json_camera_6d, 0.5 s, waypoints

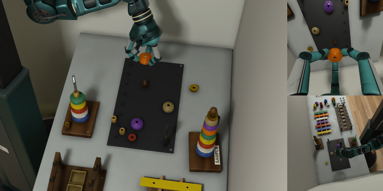R 6 -125 1530, 0 59 81, -64 -62 45, 37, tips 0 -27 152, 23 14 152, -23 13 152. Base. Camera 1332, 1 -59 -81
{"arm": {"position": [0.006, -0.125, 1.530], "rotation": [-0.769, 0.515, -0.379, -0.639, -0.624, 0.449], "gripper": 0.037, "thumb": [0.000, -0.027, 0.152], "index": [0.023, 0.014, 0.152], "middle": [-0.023, 0.013, 0.152]}, "base": [0.000, 0.000, 0.000]}

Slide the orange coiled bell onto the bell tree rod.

{"arm": {"position": [-0.123, -0.098, 1.419], "rotation": [-0.994, 0.078, -0.071, -0.105, -0.801, 0.589], "gripper": 0.022, "thumb": [0.000, -0.020, 0.149], "index": [0.014, 0.008, 0.148], "middle": [-0.013, 0.008, 0.148]}, "base": [0.000, 0.000, 0.001]}
